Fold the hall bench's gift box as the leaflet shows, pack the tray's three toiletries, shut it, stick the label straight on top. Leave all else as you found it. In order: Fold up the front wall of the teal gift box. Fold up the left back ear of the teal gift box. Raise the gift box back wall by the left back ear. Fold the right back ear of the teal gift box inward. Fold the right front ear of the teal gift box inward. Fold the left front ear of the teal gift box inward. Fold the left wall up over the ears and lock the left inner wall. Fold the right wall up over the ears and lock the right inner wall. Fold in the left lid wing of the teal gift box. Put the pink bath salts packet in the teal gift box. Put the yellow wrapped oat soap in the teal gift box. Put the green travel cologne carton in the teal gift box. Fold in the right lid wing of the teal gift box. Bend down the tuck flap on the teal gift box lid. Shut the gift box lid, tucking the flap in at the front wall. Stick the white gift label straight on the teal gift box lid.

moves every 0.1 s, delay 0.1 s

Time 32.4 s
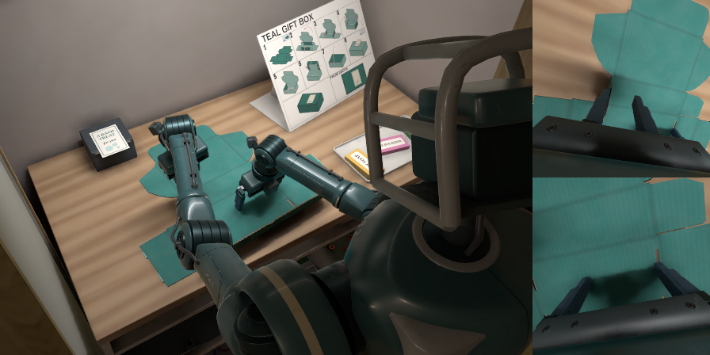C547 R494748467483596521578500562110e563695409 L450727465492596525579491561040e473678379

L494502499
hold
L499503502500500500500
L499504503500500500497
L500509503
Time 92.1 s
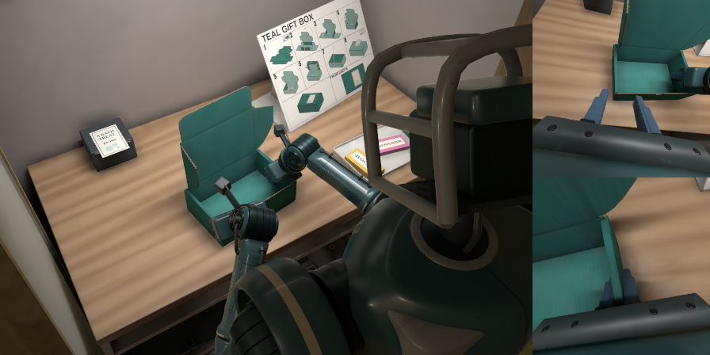C547 R504745483467585540577500564010e576703409 L479712422467569564588498547048e483717326

R480505519 L499501501500500500533
R481505517502501501517
R488503511501501500500
R496498504500501500500
R500478500499501500500
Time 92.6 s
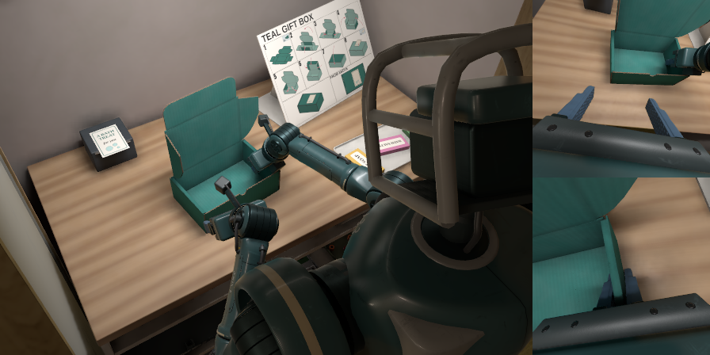C547 R494745492468586540578499563018e566690417 L479712422468569564588498547090e483716326

R503456498499501500500
R510449495
R520455492
R533465490501500501500
R543475489503501502540
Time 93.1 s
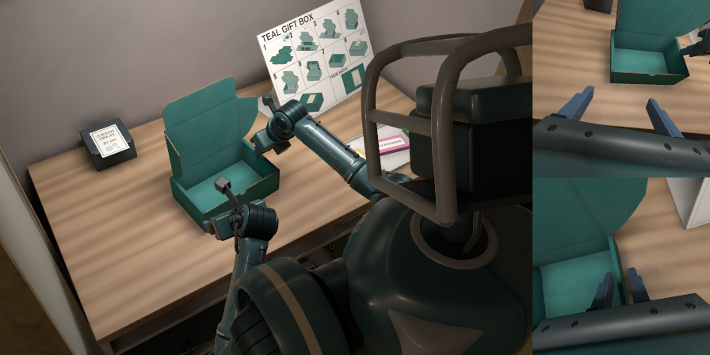C547 R498728490469586540578500562027e570693417 L479712422468569564588498547090e483716326

R544486493502507503540
R541494498500514503539
R540499502498517503500
R541501504498518503500
R541501505499519503500
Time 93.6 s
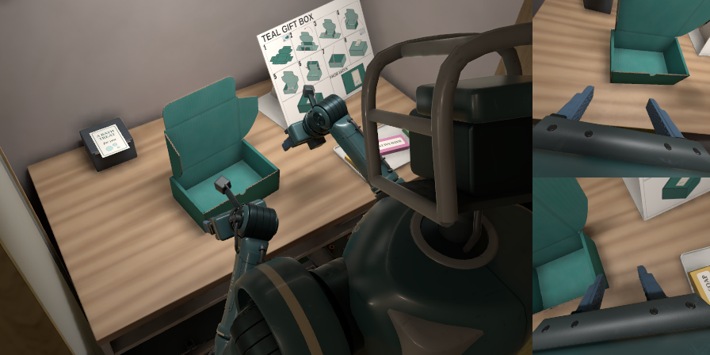C547 R520718487471584546586503551055e583704411 L479713422468569564588498547090e483716326

R540501505499519503500
R540501504498518503500
R541501504498518503500
R541502504499518503500
R540502504499518503500
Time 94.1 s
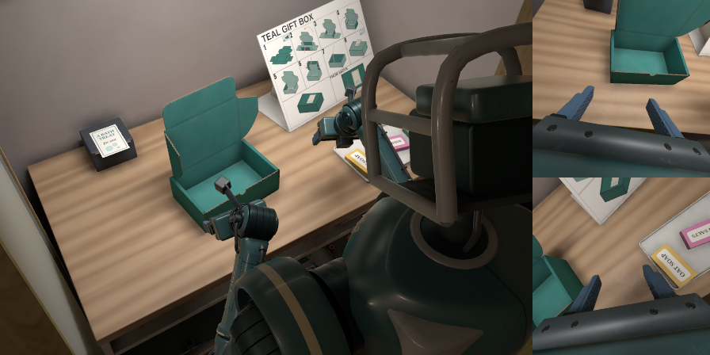C547 R542718489482584551598510518072e590709407 L479713422468570564588498547090e483716326

R540501504498518503500
R537501503498517502500
R523500502499511501500
R508500500
hold
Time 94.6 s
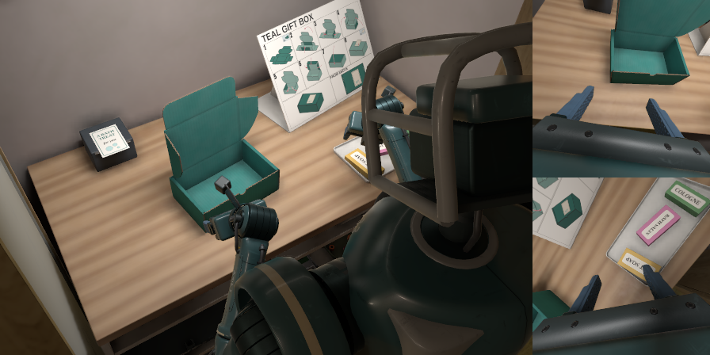C547 R563719492494585553598515485072e594711405 L479713422468569564588498547090e483716326

hold
hold
hold
L500499499
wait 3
B503502505
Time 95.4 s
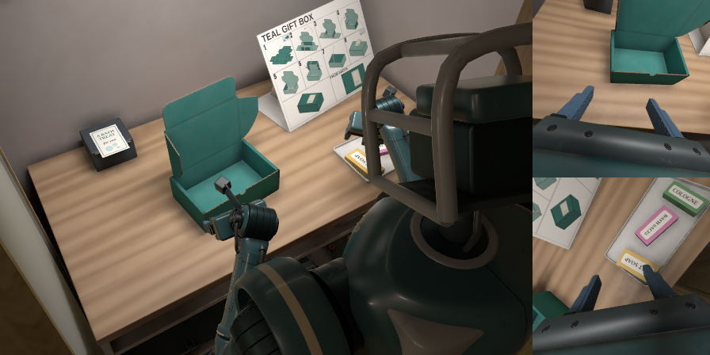C547 R564719492495585552598515484072e594711404 L479712422468569564588498547090e483716326

B510507519
B518514537
R497501501500500500500 L498501500 B525519550
B527521553
R500500500 B524518547
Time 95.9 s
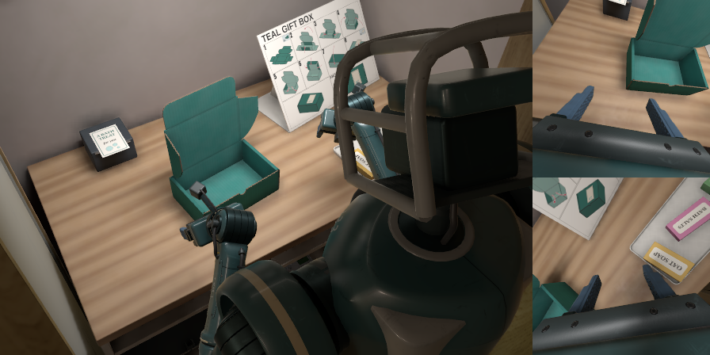C547 R540719495490585552599516494072e579711411 L463712417461569561583498556090e476716322

B515512532
B506505513
hold
hold
hold
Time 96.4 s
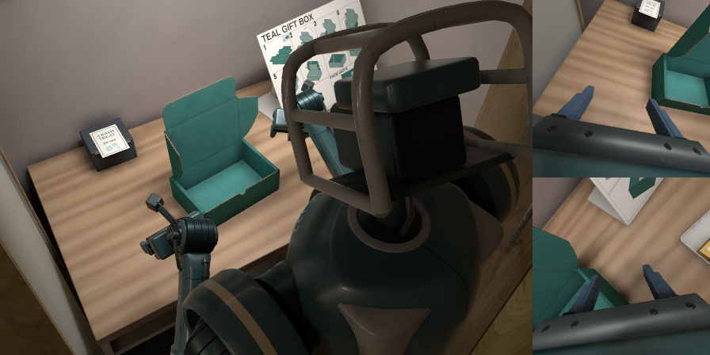C547 R515718496485585551599515504072e562711416 L446712410456569557577498563090e469716318

hold
hold
hold
R516503505499508501500
R533505510498515503500
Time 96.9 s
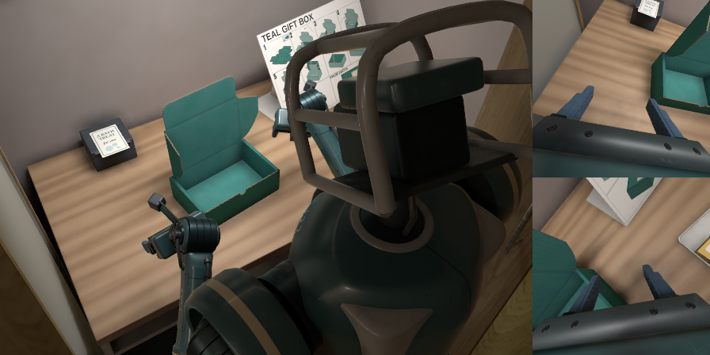C547 R516719496485585551599516504072e563711416 L447712411456569557577498563090e470716318

R539506511498518503500
R539506511498518503500
R538506511498518503500
R538506511498518503500
R538507510498518503500
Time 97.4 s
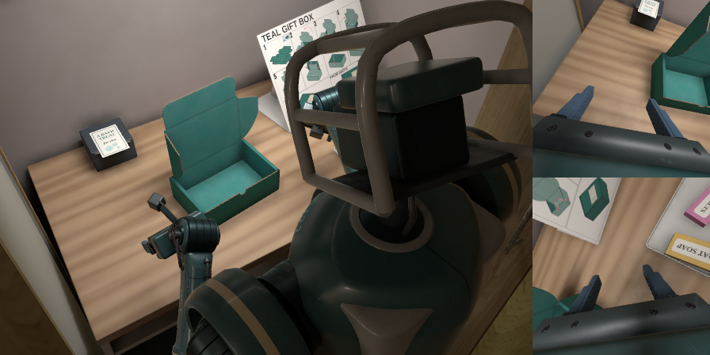C547 R536722501496586550594521472072e566712415 L447712411456569557577498563090e470716318

R538507510498517503500
R538506511498517503500
R538505511498518503500
R538506510497518502500
R538506510497518503500
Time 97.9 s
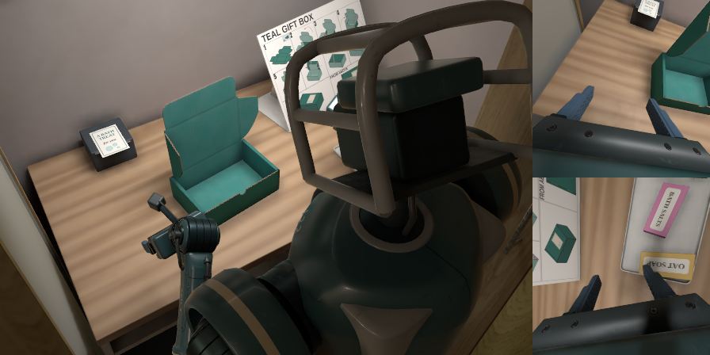C547 R557725508507589546578524442072e569712417 L447712411456569557577498563090e470716318

R537506510498518503500
R537506510498518503500
R537506510498518503500
R538506510498518502500
R538506509498517502500e511492514
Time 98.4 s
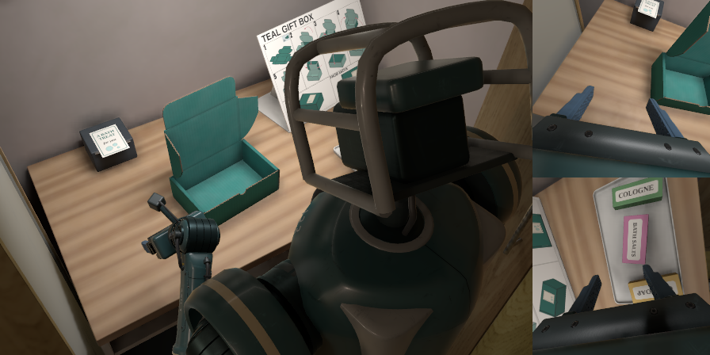C547 R577729513516591537552525418072e571709424 L447712411456569557577498563090e470716318

R535505509498516503500e512492514
R521503506499510502500
hold
hold
hold
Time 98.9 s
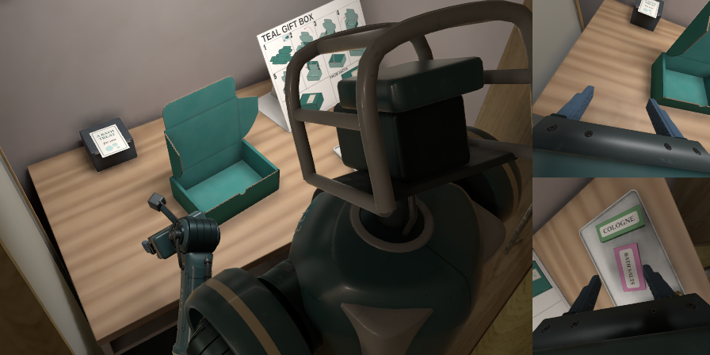C547 R591731517520593531531524408072e575706429 L447712411456570557577498563090e470717318

R500511499494500496497
R501521499489500493496
R501524500488500493500
R501523500489500494500
R501521499493500495500
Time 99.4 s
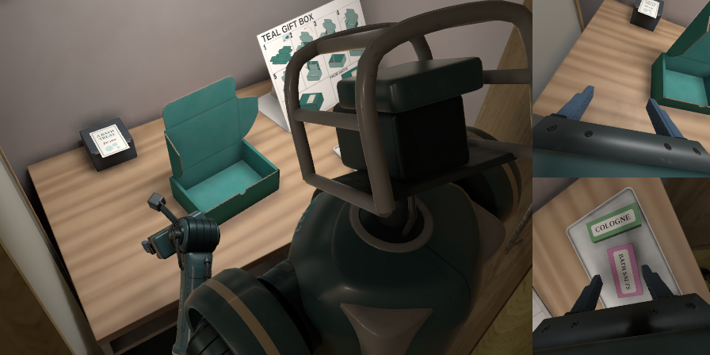C547 R591737517526594521533512406068e575703433 L447712411456569557577498563090e470717318

R500519499496500497500
R500512500
hold
hold
R500500500500500500497
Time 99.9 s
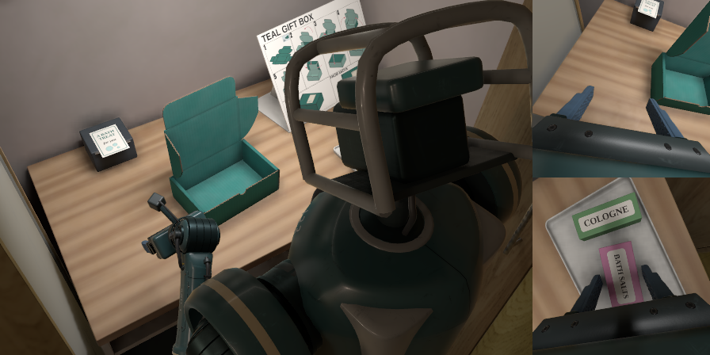C547 R592746516532594511533500406068e575701435 L447712411456569557577498563090e470717318

R500500500500500500496
R500500500500500500497
hold
R500500500500500500497
hold
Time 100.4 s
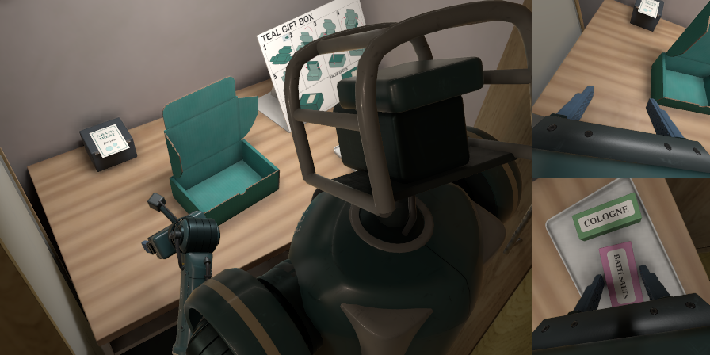C547 R592746516532594511533500406062e575701435 L447712411456569557577498563090e470717318

R500500500500500500497
hold
R500500500500500500497
hold
R500500500500500500497
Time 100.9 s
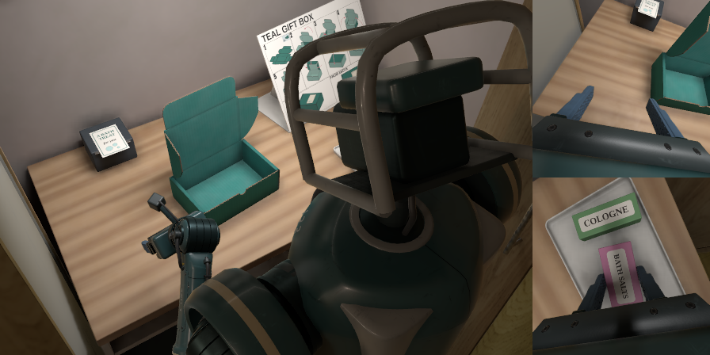C547 R592746516532594511533500406053e575701435 L447712411456569557577498563090e470717318

hold
R500497500
R500486500503500502500
R500473500505500503500
R500463499508500505500
R500456500510500506500
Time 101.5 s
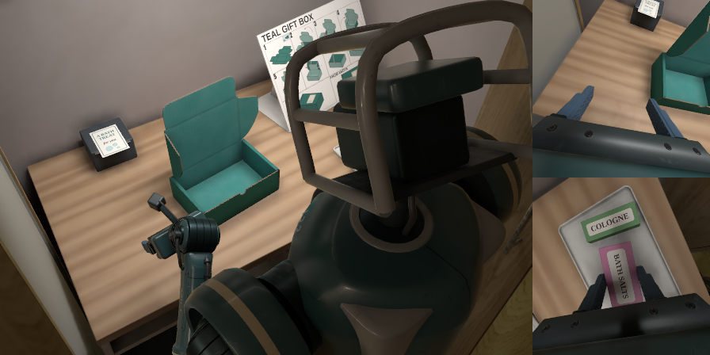C547 R592738516529594516533506406052e575702434 L447712411456569557577498563090e470717318

R500454500510500506500
R500457500509500506500
R499474500506500504500
R500491500
hold
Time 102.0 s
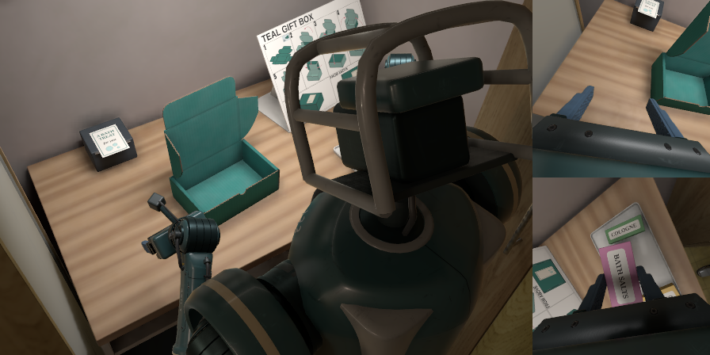C547 R591719516520593531531524408052e574703433 L447712411456569557577498563090e470717318

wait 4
R501500500
hold
hold
hold
B502502505
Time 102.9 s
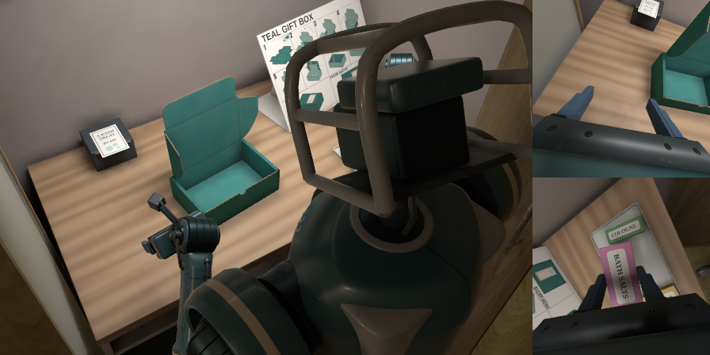C547 R592719516520593531531524408052e574703433 L447712411456569557577498563090e470717318

B510508518
B520515536
B527522550
B530525557
B529524555
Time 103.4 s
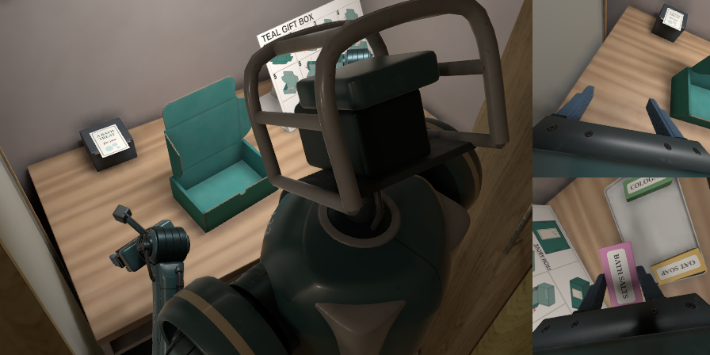C547 R559719523516593533542524412052e556703438 L427712401449570551569498572090e463717312

B524520545
B515512528
B506504511
hold
hold
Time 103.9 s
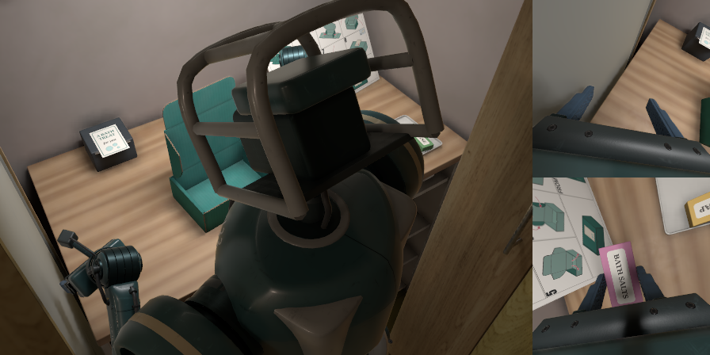C547 R525719526513593535552523418052e528703441 L409712388444570545560497580090e453717304

hold
hold
hold
hold
R496500490501493498500
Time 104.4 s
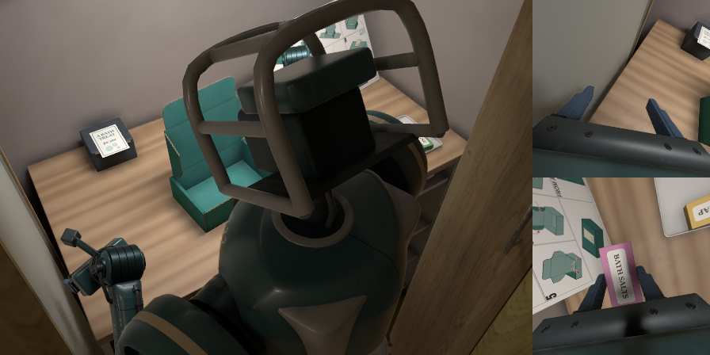C547 R526719526513593535552524418052e529703441 L410712389444570545560498580090e454717304

R492500479501485495500
R490500475501482494500
R490500475501482494500
R491501476501483494500
R490501476501483494500
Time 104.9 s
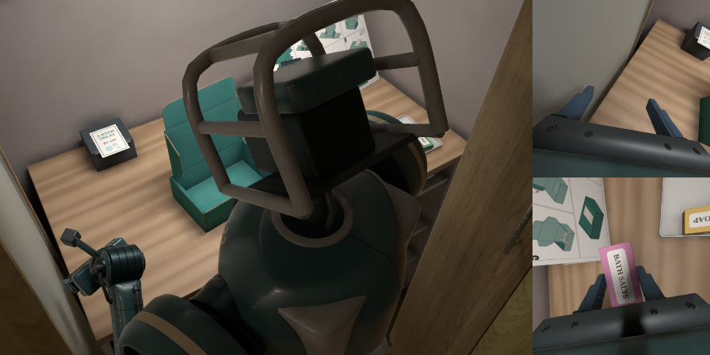C547 R522719514510591540575520436052e532709433 L410712389444570545560498580090e454717304

R490500476501483495500
R491500475501483495500
R491500476501483494500
R490500476501483494500
R489501476500483494500
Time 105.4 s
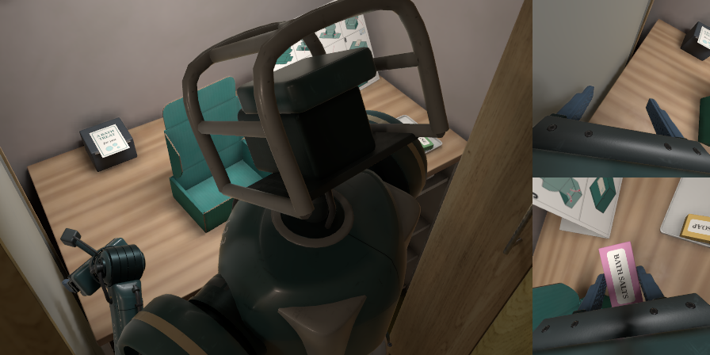C547 R517719501506589545593512464052e538715422 L410712389444569545560498580090e454717304

R488501477500482495500
R487501478501482495500
R486501479501483495500e515503491
R481501477501483496500
R475502475501483497500
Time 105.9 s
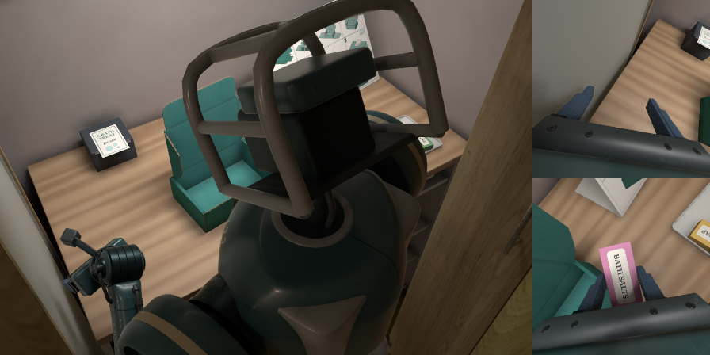C547 R509719488500588548600502497052e545717415 L410712389444569545560498580090e454717304

R466503473500482498500
R460503474499482499500
R456504475499482500500
R455504475499482500500
R455504475499481500500
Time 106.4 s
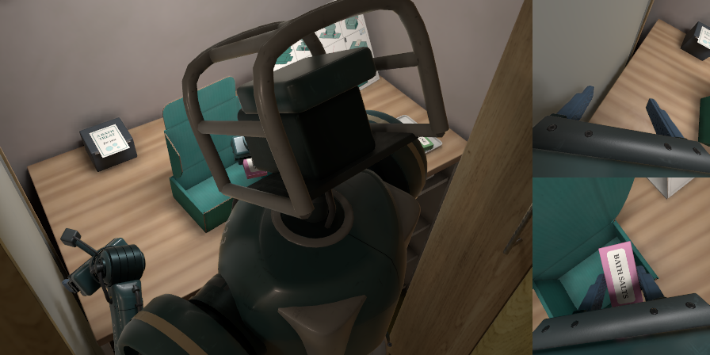C547 R489721474486588546595499531052e544718411 L410712389444570545560498580090e454716304

R455504476499481500500
R456504476499482501500
R458508478499483500500
R469523485497488498500
R482537493494493497500
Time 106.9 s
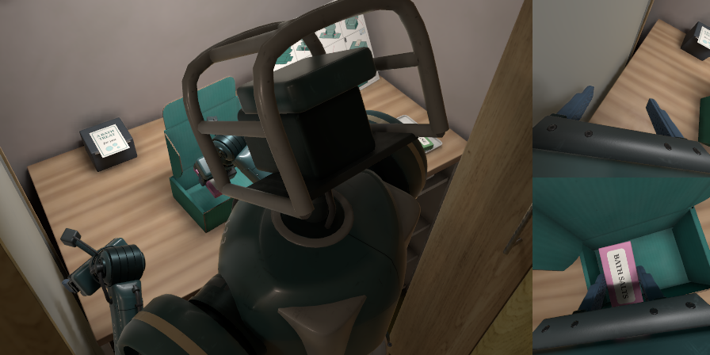C547 R465725461473589537580499560052e536718411 L410712389444569545560498580090e454716304

R492543498493497496500
R498540501495500496500
R500532501496500497500
R500522500497500498507
R500511500
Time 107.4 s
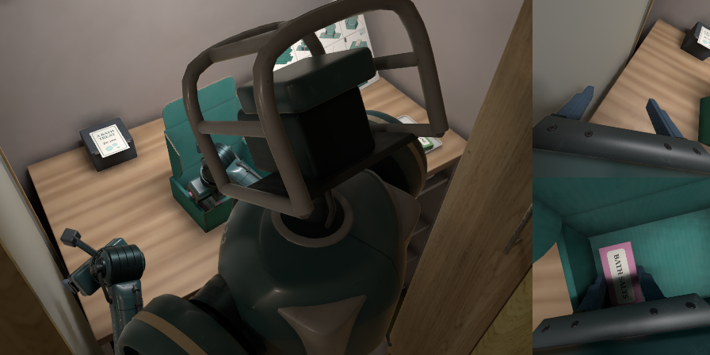C547 R462745460478594527577500564053e536718409 L410712389444569545560498580090e454716304

hold
hold
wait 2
R500498500
R500486500501500501500
R500472500503500502500
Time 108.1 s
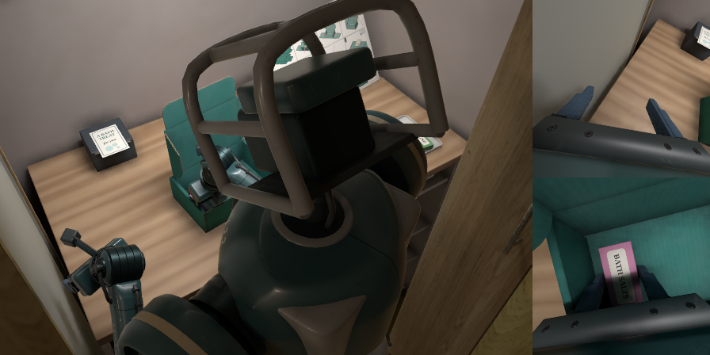C547 R462746460478594527577500563059e536718409 L410712389444569545560498580090e454716304

R502459498505500504500
R506454498506500505516
R521462505505500504500
R536475513503500502500
R544487518502500501500
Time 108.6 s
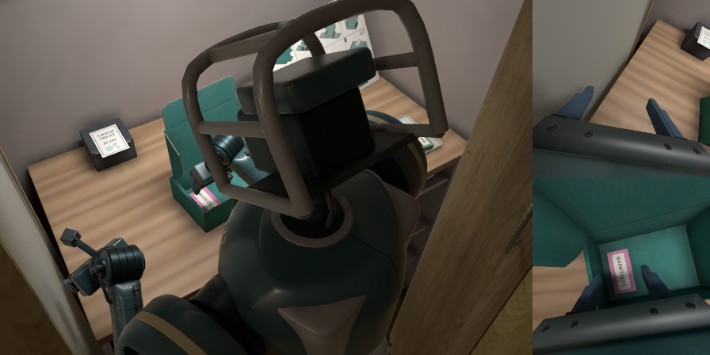C547 R464728460472590534577500563066e537718411 L410712389444569545560498580090e454716304

R547493521501501501500
R548495522501501501500
R548494522
R548494522501500500500
R548496522
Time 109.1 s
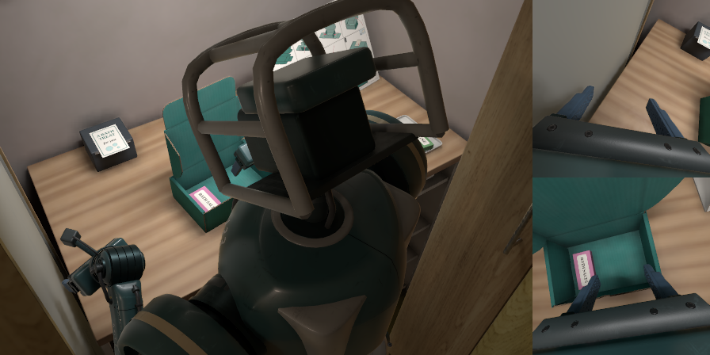C547 R489722471470588536578500563075e555717413 L410712389444569545560498580090e454716304

R548497522501501500500
R548499522
R547502523502501501500
R547506523
R548509520502501500500
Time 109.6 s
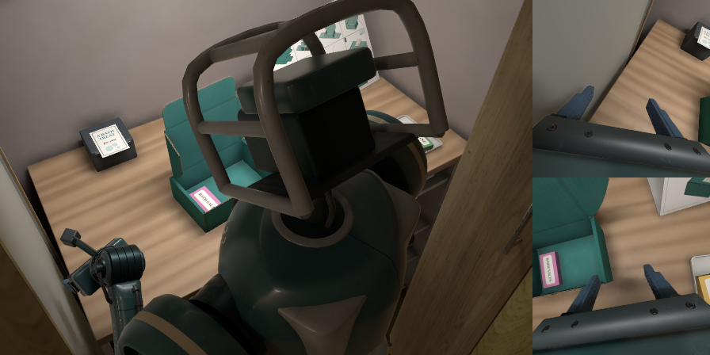C547 R515720483470587538578500562075e570714411 L410712389444569545560498580090e454716304

R549510517502501500500
R550511513502501501500
R550511510503501501500
R551511508
R551511507502501500500
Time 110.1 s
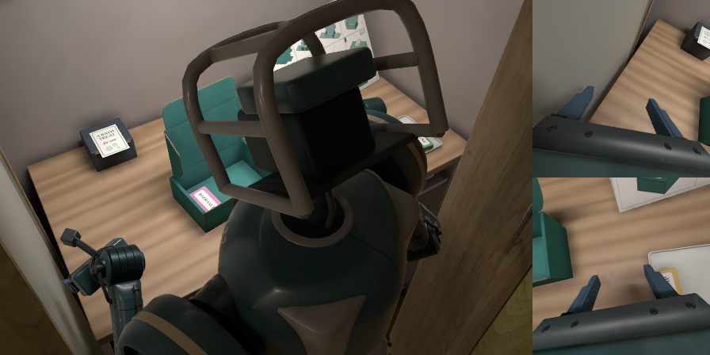C547 R545726493468585542579499561075e581711404 L410712389444569545560498580090e454716304

R551511507503501501500
R548510506
R529506504501501500500
R509502501
hold
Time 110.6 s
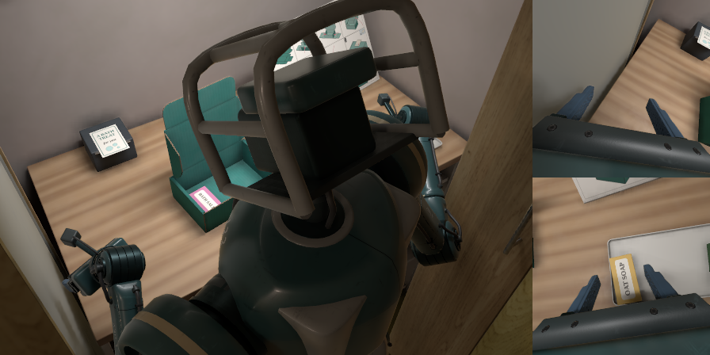C547 R570731496468583545580498560075e588707400 L410712389444569545560498580090e454716304

hold
hold
hold
Re491506502
R500500500e478513505
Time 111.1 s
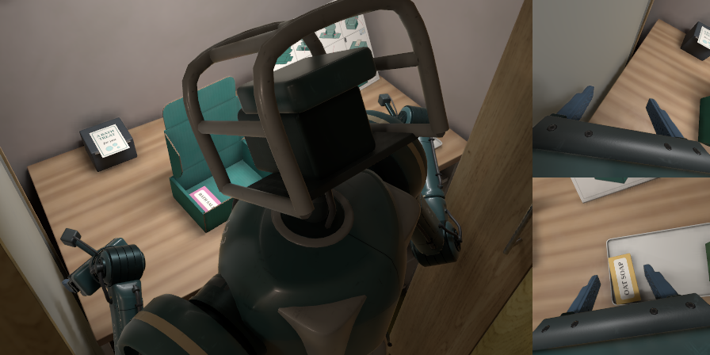C547 R570731496468583546580498560075e588707399 L410712389444569545560498580090e454716304

Re471515508
Re469514509
Re469513510
R501500500e469511512
Re475507510
